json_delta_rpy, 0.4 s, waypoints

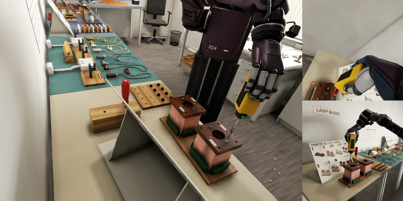R 592 130 314, 0 -5 -100, 94 34 -2, 36, tips 12 15 105, 18 64 106, 4 64 106, -11 64 101, -23 60 92. Base. Camera 1044 30 519, -77 -29 -57, -41 90 10

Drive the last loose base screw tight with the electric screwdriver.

{"arm": {"position": {"x": -1.3, "y": -1.3, "z": -4.1}, "rotation": {"roll": 0.6, "pitch": -0.1, "yaw": 0.0}, "grip": 0.26, "thumb": {"thumb_x": 0.1, "thumb_y": 29.7, "thumb_z": -9.0}, "index": {"index_x": -0.2, "index_y": -15.0, "index_z": -3.0}, "middle": {"middle_x": 0.3, "middle_y": -8.7, "middle_z": -2.8}, "ring": {"ring_x": 0.1, "ring_y": -7.0, "ring_z": -1.1}, "little": {"little_x": 0.1, "little_y": -0.1, "little_z": 0.0}}, "base": {"forward": 0.0, "left": -0.1, "turn_left": 0.0}}
